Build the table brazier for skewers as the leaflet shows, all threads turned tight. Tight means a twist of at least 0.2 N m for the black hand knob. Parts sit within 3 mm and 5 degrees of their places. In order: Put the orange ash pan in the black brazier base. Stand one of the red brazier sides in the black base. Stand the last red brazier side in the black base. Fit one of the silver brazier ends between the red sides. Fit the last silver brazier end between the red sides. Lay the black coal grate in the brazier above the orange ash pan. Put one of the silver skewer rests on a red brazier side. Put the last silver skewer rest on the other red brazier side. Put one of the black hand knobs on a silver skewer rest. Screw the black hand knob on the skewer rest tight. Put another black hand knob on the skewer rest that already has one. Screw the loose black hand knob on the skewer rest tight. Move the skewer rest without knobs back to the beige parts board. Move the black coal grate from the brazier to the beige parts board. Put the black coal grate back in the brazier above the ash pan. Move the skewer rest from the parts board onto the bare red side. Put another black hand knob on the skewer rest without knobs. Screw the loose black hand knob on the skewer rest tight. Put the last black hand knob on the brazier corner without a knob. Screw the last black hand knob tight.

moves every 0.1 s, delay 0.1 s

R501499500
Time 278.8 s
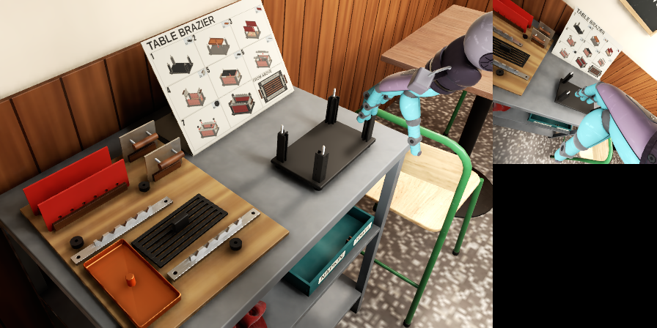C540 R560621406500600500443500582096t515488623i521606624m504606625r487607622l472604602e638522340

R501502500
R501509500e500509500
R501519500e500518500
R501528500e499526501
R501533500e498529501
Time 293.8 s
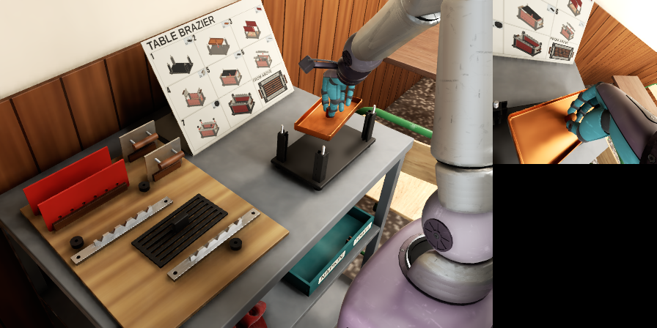C540 R549654473500600501493499600005t514536624i522559625m504553625r488551622l473553609e564542382

hold
hold
R501499499
hold
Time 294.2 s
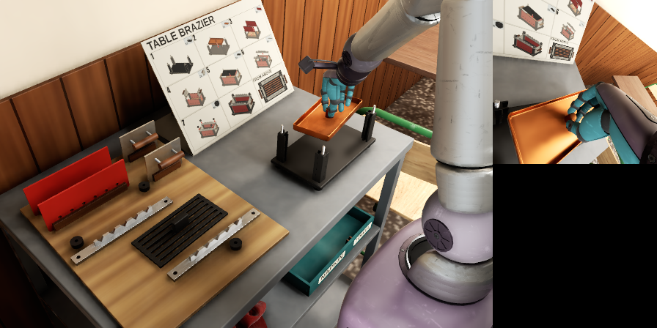C540 R548654472500600501493499600005t515536624i522559625m504553625r488551622l473553609e564542381

hold
R501500498499504500500
R501500498499508500500
R501500497499511500500
R501500497500511501500
R502500497500509500500
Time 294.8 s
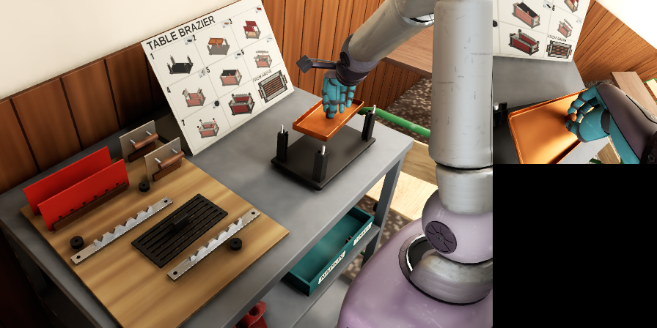C540 R548654472500600500500500600005t515536624i522559625m504553625r488551622l473553609e559542380

Rt504519493i498483492
hold
hold
hold
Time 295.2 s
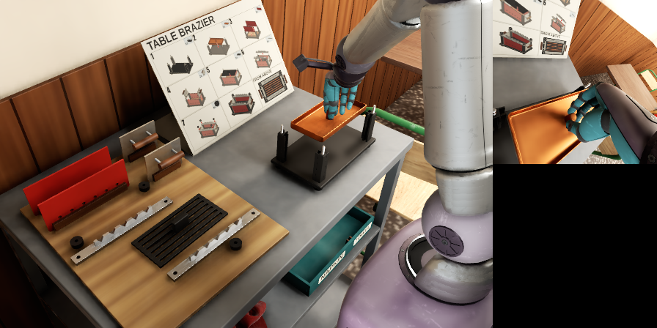C540 R549655471500600500506500600005t515536624i522559625m504553625r488551622l473553609e556543379

hold
R500508499501499501500
R500518499
R500530499
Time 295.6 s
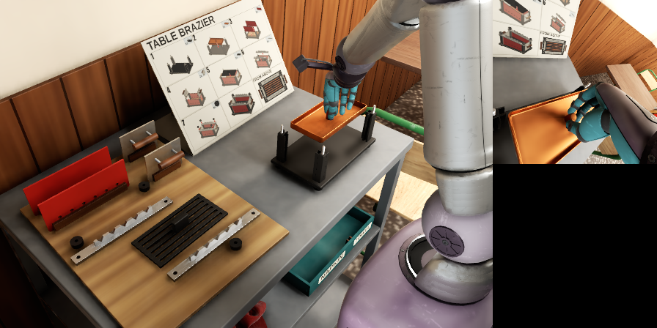C540 R549657471500600500506500600005t515536624i522559625m504553625r488551622l473553609e556543381

R501538499
R501542500
R501542500
R501536500
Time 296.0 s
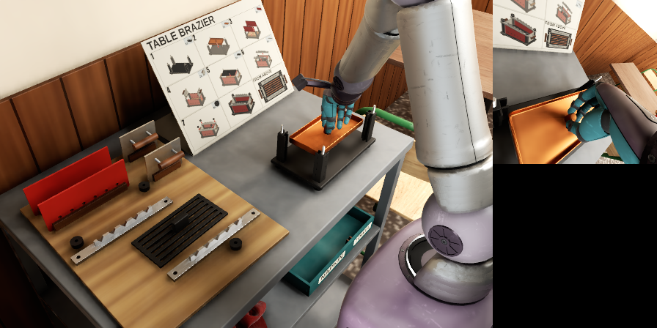C540 R548669471499600500506500600005t515536624i522559625m504553625r488551622l473553609e549548389

R501528499
R501520499
R501514499
Rt505519493i498483493m500496499
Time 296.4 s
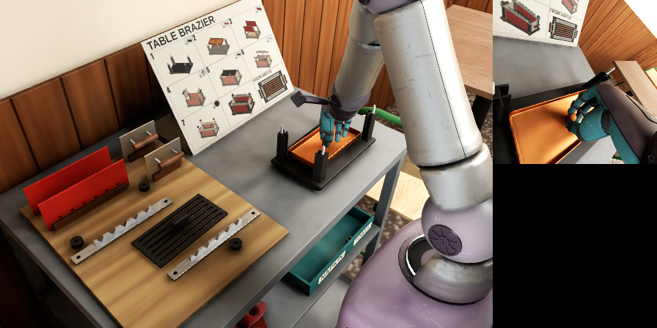C540 R549677471499600500506500600005t515536624i522559625m504553625r488551622l473553609e545552394

hold
hold
hold
R500499498
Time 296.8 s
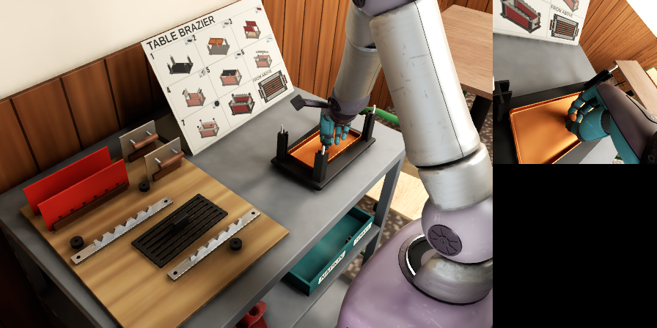C540 R549678471499600500506500600005t516536624i522559625m504552625r488551622l473553609e545553395

R500498497
hold
R500499498
hold
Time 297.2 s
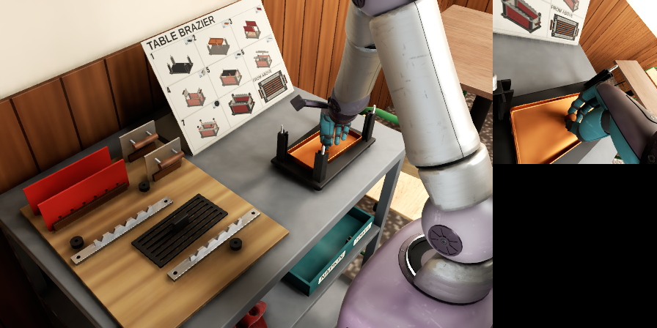C540 R548677471499600500506500600005t516536624i522559625m504552625r488551622l473553609e544552394

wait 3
R501500500t502510497i499491497m500499499
Rt499500500i500499500m500499500
Rt500498500i500502500m500502500r500502500l500502500
Rt500496500i500504500m500505500r500505500l500505500
Rt500491499i500510499m500512500r500518501l499514500
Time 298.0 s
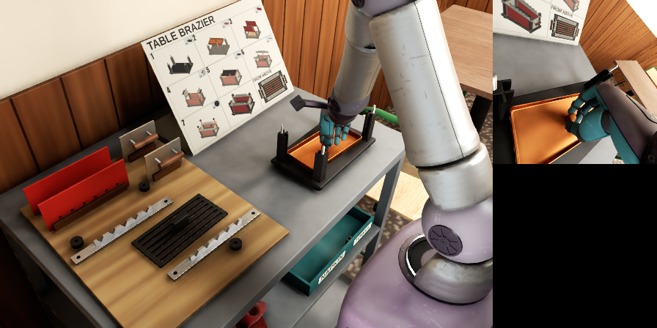C540 R548678471499600500506500600009t516533625i522561625m503552625r488552622l473554609e544553395

Rt500491500i500511500m500513500r500515500l500514500
R501499499t499495500i500505500m500511500l500510500
Ri499499500l500505500
hold
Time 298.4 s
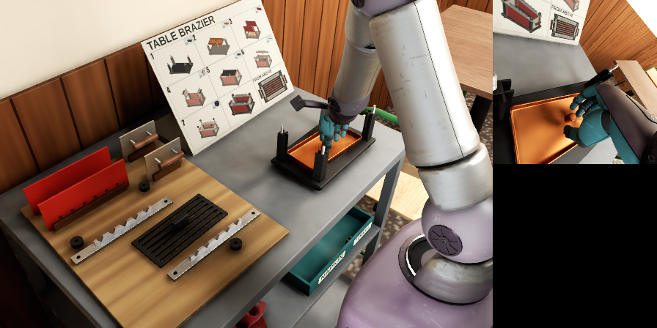C540 R548678471499600500506500600028t515525624i522571625m503566625r488568622l472569609e544553395

Rt500501500
hold
R500498499
Rm501500500
hold
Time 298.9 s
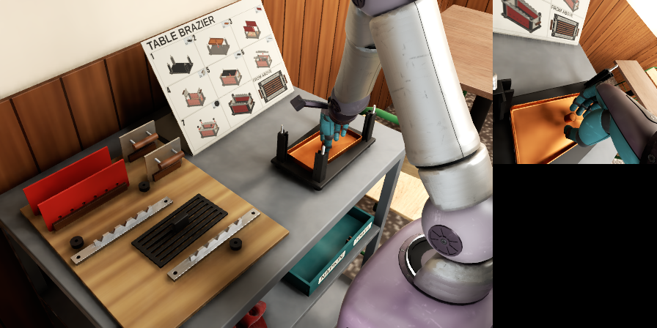C540 R548677471499600500506500600027t515526624i521568625m504568625r488568622l472570610e544552394

R501498500
R501499500
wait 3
R500501500
hold
hold
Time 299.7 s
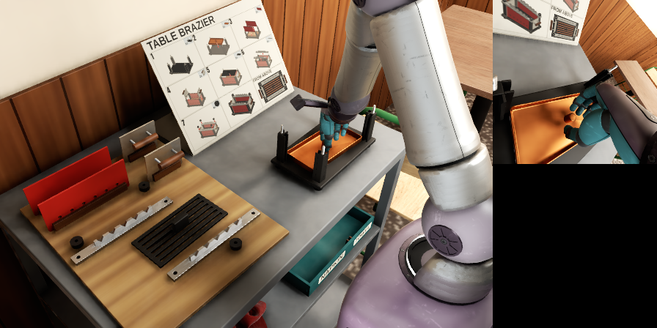C540 R548677471499600500506500600027t515526624i521568625m504568625r488568622l472570610e544553395

hold
R501500499
hold
R501500499
Rt500505500i500497500m500495500r500494500l500494500
hold
Ri500497500r500494500l501494500
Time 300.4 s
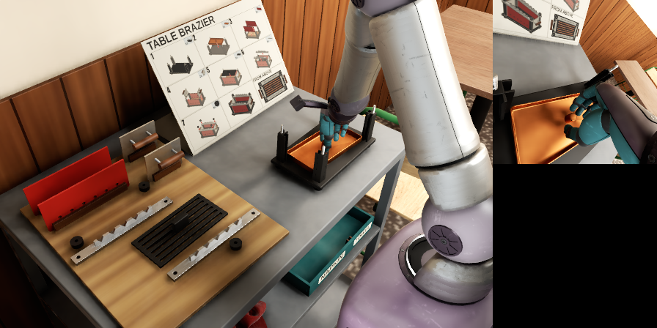C540 R548678471499600500506500600023t515528624i521567625m504565625r488565622l472567610e544553395

Rt500504500i500497500m500495500r500494500l501494500
Rt500504500i500497500m500495500r500494500l500494500
Rt500504500i500497500m500495500r500494500l500494500
Rt500504500i500497500m500495500r500494499l500494500
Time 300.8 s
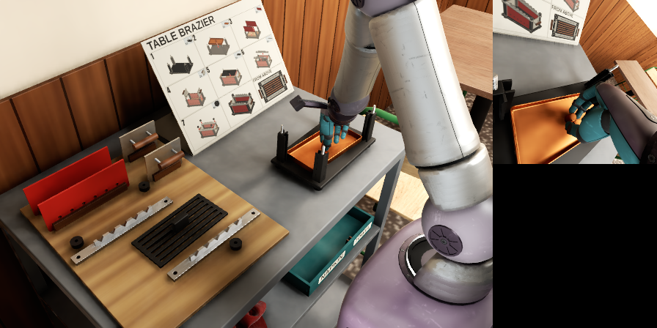C540 R548678471499600500506500600012t515534624i521563625m504559625r487557622l472559610e544553395

Rt500499500i500497500m500495500r500494500l500494500
Rt500499500i500501500m500495500
Rt500502499i501500500m499500500r500501500l500501499
Rt501513497i500496499m500499499
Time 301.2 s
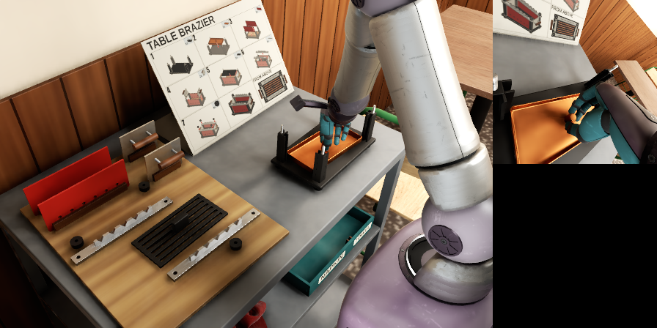C540 R548678471499600500506500600011t515533625i521562625m504555626r487552622l472553609e544553395

Rt502519494i500492498m500498498
Rt501514496i499493498
Rt501513495i499490497m500496498
hold
Rt501514495i500489496r500499500l500499500
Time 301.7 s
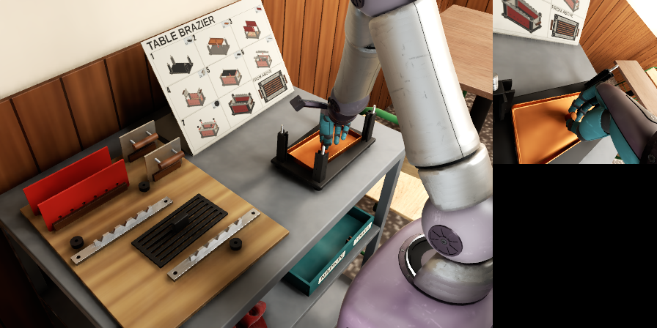C540 R548678471499600500506500600006t515537624i521562625m504554625r487554622l472556609e544553395

hold
hold
hold
hold
hold
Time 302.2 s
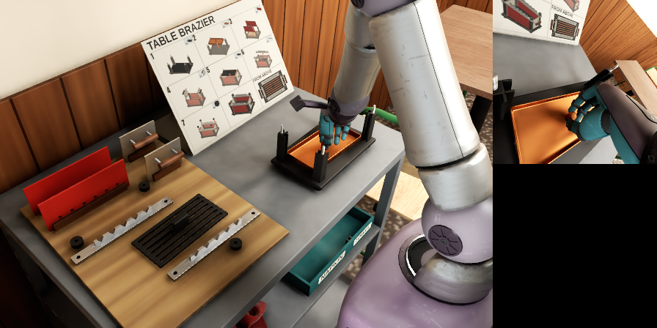C540 R548678471499600500506500600005t515538624i522562625m504553624r487553622l472555609e544553395

hold
R501499499500498500500
R501498498500496500500
R502498498500495500500
R502498498500494500500
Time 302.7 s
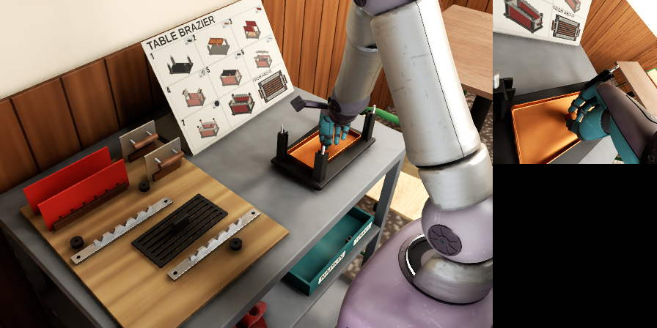C540 R548678471500600500503500600005t516538624i522562625m504553624r487553622l472555609e546552395

Rt501514495i498488496
R501500499t501513496m500499500
Rt501515495i499487496m500498500
Rt501513496i500488497m500499500
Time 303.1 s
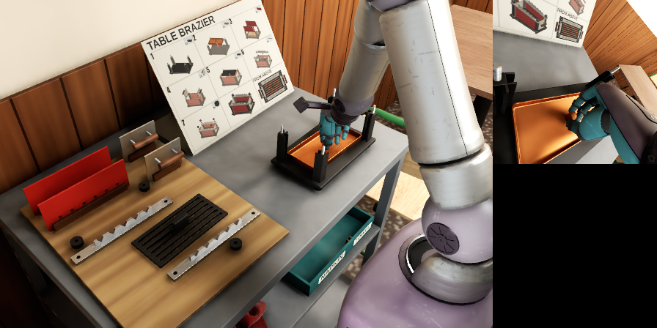C540 R549678471500600500499500600005t516538624i521563625m504553625r487553622l472555609e548552396

Rt501513495
Ri499488496
Rt501515494i499486495m501498499
Rt501518493i499485495
Rt502520492m501497499
R500499498500497500500
R500498498500495500500i498483494r500499500l500499500
R500499498500494500500t501520492m500496498
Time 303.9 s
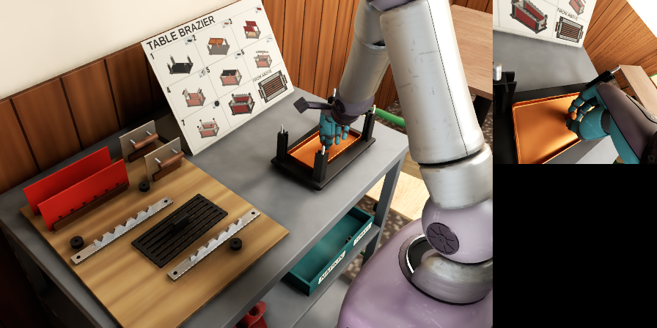C540 R549678471500600500498500600004t516539624i522563626m504553625r487553622l472555609e549551396

hold
hold
hold
hold
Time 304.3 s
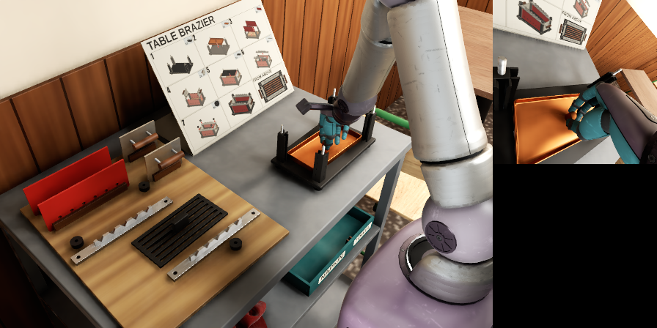C540 R549678470500600500494500600004t516539624i521563626m504553625r487552622l472554609e551551397

Rt501515494i499487495m500498499
Rt500505499i500495499m500499500
Rt500499500i500501500m500501500r500501500l500501500
Rt500497500i500503500m500503500r500504500l500504500
Rt500495500i500505500m500505500r500506500l500506500
Rt500489500i500509499m500510500r500513500l500512500
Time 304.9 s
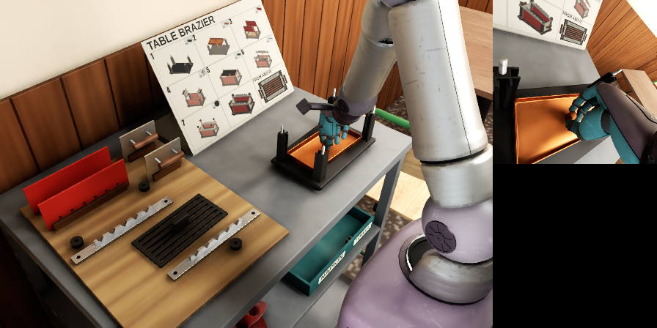C540 R549678470500600500494500600011t516536624i521567626m504556625r487556622l472557609e552551397

Rt499491500m501512499r500511500
Ri500501500m501512500r500509500l500509500
Ri500495500m500506500
Rm500501501
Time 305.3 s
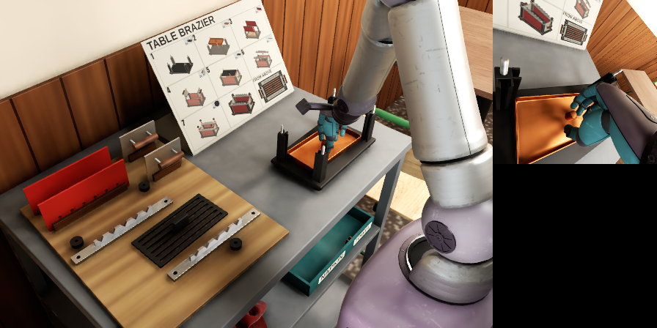C540 R548678470500600500493500600028t515527624i521571626m504569625r487567622l472569609e552551397

Rl501501500
hold
hold
R501499499
hold
R501498499
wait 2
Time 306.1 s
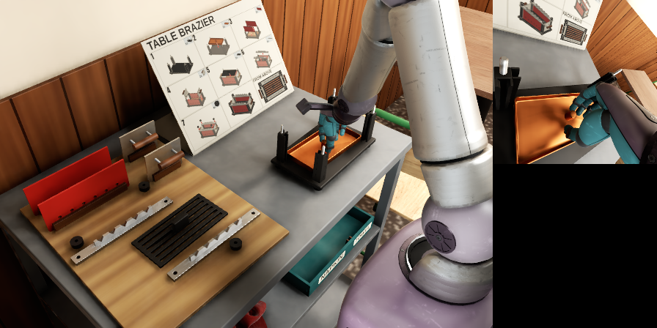C540 R549677470500600500494500600026t515526624i521568625m504568625r487568622l473570609e552551396

hold
R500500500
R499501501
hold
hold
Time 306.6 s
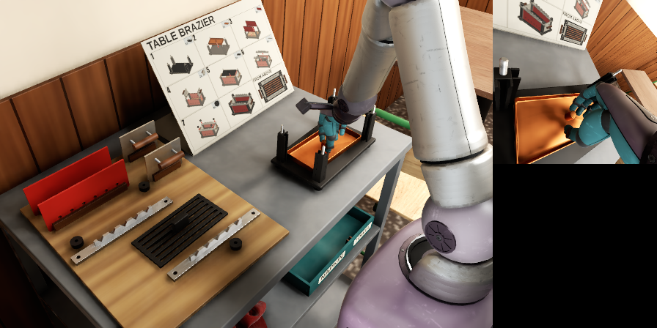C540 R548677470500600500494500600026t515526624i521568625m504568625r487568622l473570609e551551397

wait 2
Rt500504500i500495500m500495500r500495500l500496500
hold
Ri500495500m500495500r500495500l500495500
Rt500503500i500501500m500495500r500495500l500496500
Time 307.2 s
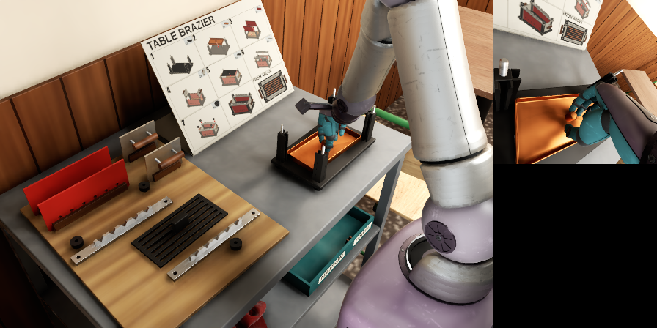C540 R548678471500600500494500600020t515529624i521565626m504564625r487564622l473567609e551551397

Rt500503500i500502500m500495500r500495500l500496500
Rt500503500i500502500m500495500r500495500l500496500
Rt500503500m500495500r500495500l500496500
Rt500504501m499500500r500495500l500496500
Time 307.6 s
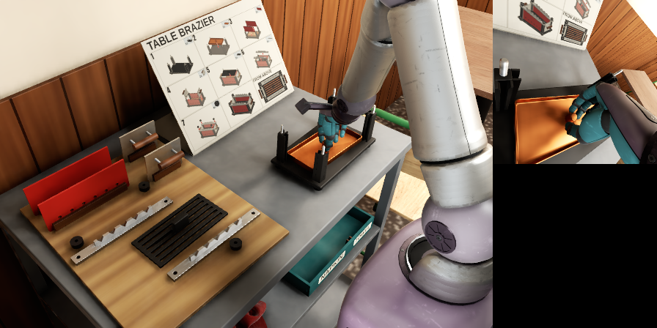C540 R548678471500600500494500600015t515533624i521565626m504559626r487559622l473562609e551551397

Rt500504500m500501499r500495500l500496500
Rt500502499i500498499m500498499r500499500
Rt501507497i500495499m500495499
Rt501508497i500494499m500494499
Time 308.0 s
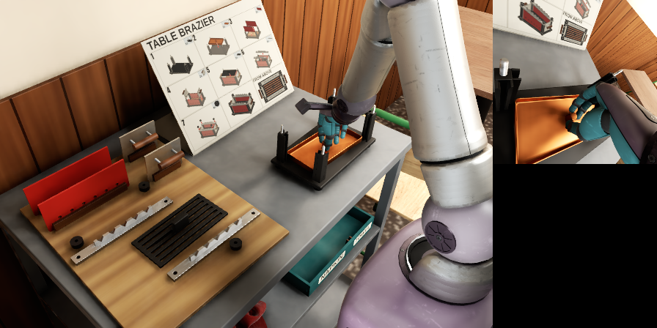C540 R548678470500600500494500600011t515535625i521565625m504559625r487553622l472557609e551551397

Rt501509497i500495499
R500499499t501510496i500494498
Rt501513495i499493497m500497498
Ri499493498
Rt500512496i499492498m501496498
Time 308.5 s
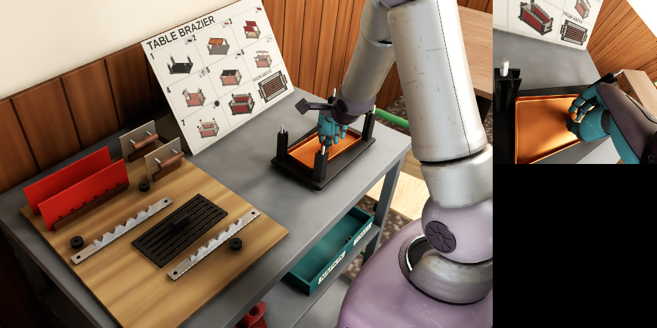C540 R548678470500600500494500600006t516538623i521563625m504555625r487554622l472557609e551551397

Ri500491498
hold
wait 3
R502499499500497500500
R503499498500494500500
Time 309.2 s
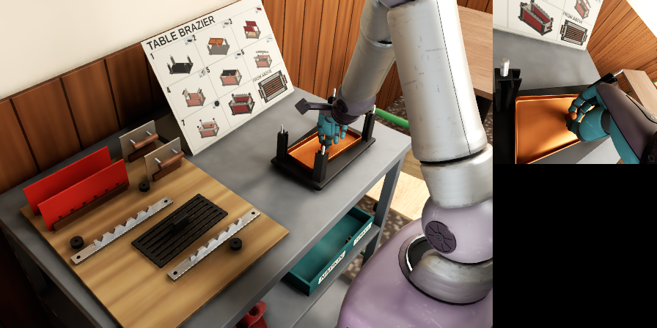C540 R548678470500600500494500600006t516538623i522563625m504555625r487554622l472557609e551551397

R504498498500492500500
R504498498500491500500
hold
R501500499i499490497m500497499r500499500l500499500
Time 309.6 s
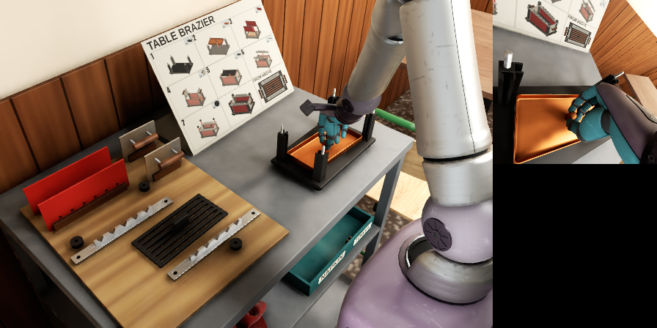C540 R549677470500600500485500599005t516538623i522563625m504554625r487554622l472557609e557550398

hold
R500500499
hold
hold
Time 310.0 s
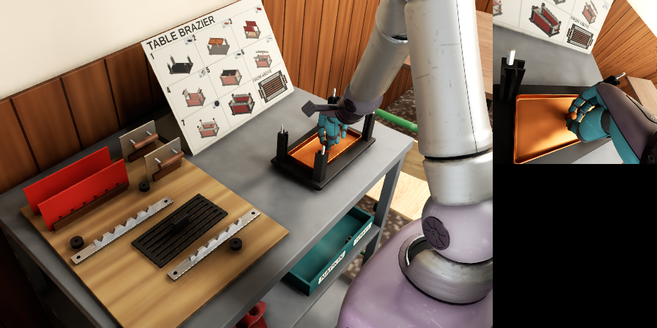C540 R549678470500600500484500599005t516538623i522563625m504554625r487554622l472556609e558550399

Rt500509497i499492497m500498499
Rt500503499i500497499m500499500
Rt500499500i500501500m500501500r500501500l500501500
Rt500497500i500503500m500503500r500504500l500504500
Rt500495500i500505500m500506500r500506500l500506500
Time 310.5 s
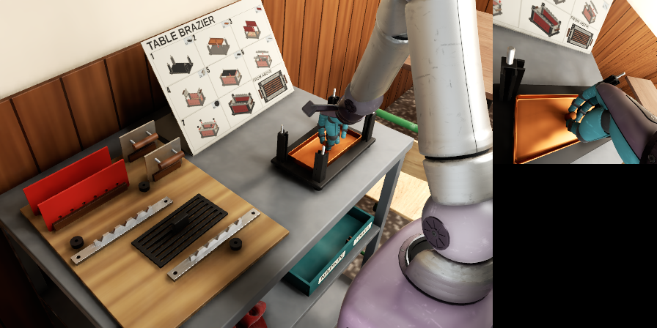C540 R549678470500600500484500599008t516537623i522564625m504555625r487554622l472556609e558550399

Rt500491500i500508500m500510500r500513500l500509500
Rt500492501i499504500m500511500r500511500l500509500
Rt499494501i499499500l500508500
hold
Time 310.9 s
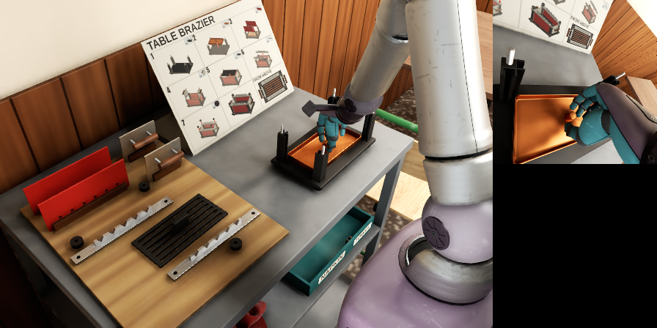C540 R549678470500600500484500599026t515528624i521570625m504567625r487567622l472567609e558550399

R501499499i500497500m500501500
hold
R501498499
hold
hold
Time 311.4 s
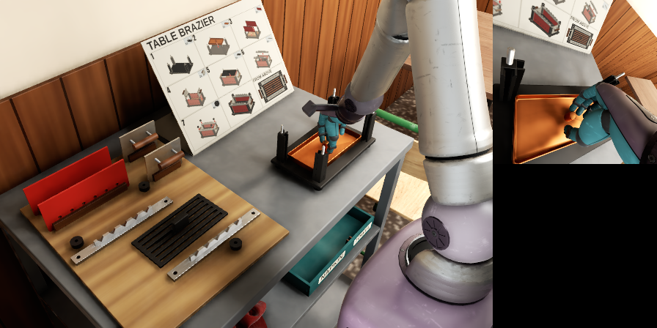C540 R549677470500600500484500599026t515526624i521567625m504568625r487568622l472569609e559550398

hold
hold
R500488500
R501475499
R501457499
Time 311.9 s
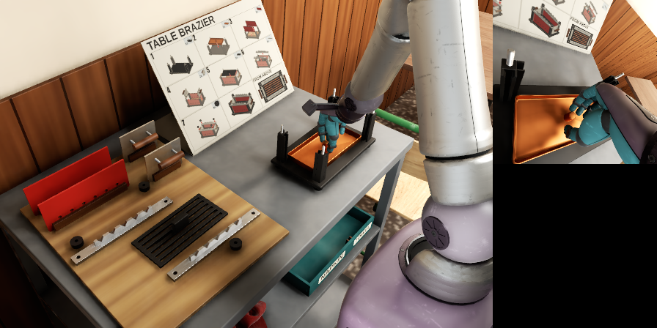C540 R549675470500600500484500599026t515526624i521567625m504568625r487568622l472569609e560548397

R500444498
R493436497500499500500
R483436494500497500500
R466449488500495500500
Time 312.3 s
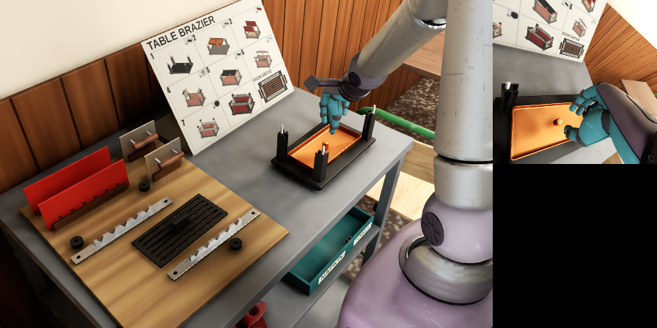C540 R547657469499600500483500599026t515526624i521567625m504568625r487568622l472569609e571542384

R450466483500493500500e502493474
R437482479500492500500e491497485
R431492478500491500500
R429496477500491500500
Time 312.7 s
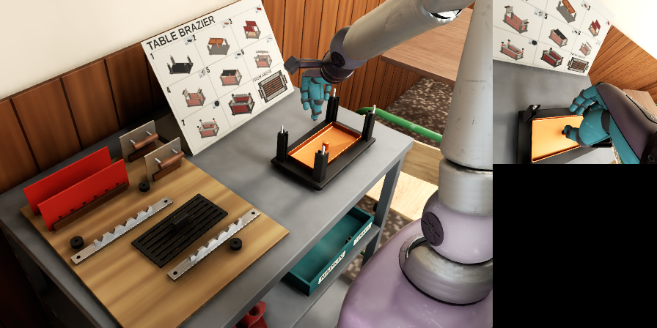C540 R531649464500600500475500597026t515526624i521567625m504568625r487568622l472569609e570540377

R429499477500490500500
R428499477500490500500
R429499477500490500500
R429499476500491500500
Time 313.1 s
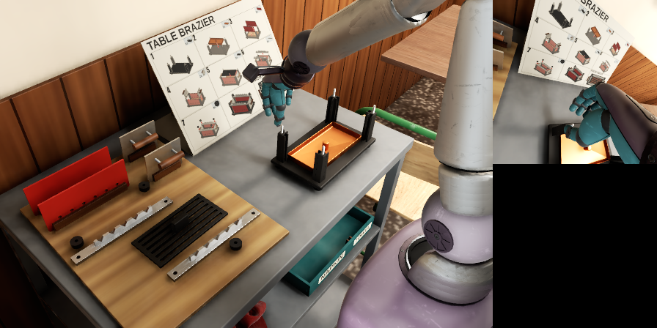C540 R509649457500600500466500594026t515526624i521567625m504568625r487568622l472569609e564541378

R429499476500491501500
R428499476500491501500
R429499476500490501500
R429499476500490500500
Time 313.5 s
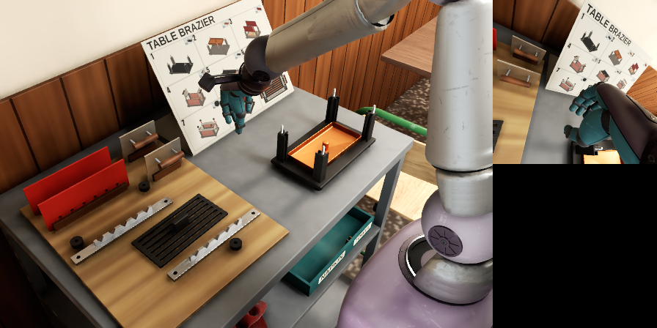C540 R487649449500600500457500590026t515526624i521567625m504568625r487568622l472569609e555543380

R429499476500490500500
R429499477500491500500
R429499477500491501500
R429499477500491501500e466519514
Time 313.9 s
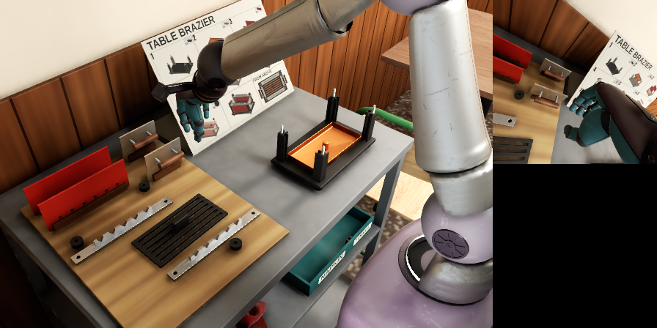C540 R465649442500600500448500585026t515526624i521567625m504568625r487568622l472569609e545547383

R429499477500490501500
R429500477500490500500
R430501477500490500500
R430503477500491500500
